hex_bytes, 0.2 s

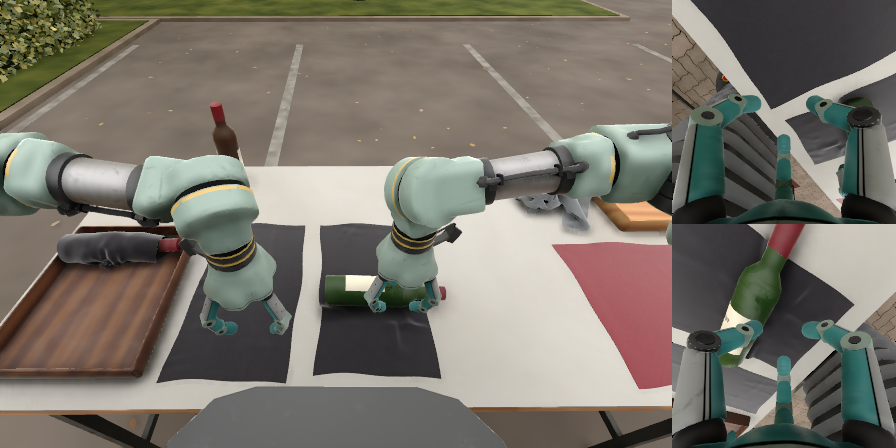R 105 477 297, 0 100 0, 0 0 -100, 50, tips 0 -36 146, 28 16 146, -28 16 146. L -125 447 245, 0 100 0, 0 0 100, 59, tips 0 37 146, 33 -19 146, -32 -19 147. Base. Head 0 45. Camera 1396, 0 71 70, 100 0 0

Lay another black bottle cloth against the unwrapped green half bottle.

8618877F18008008009658008008008117F97F88008008007407D183A80080080095C800800800800800800800800800800800800800800
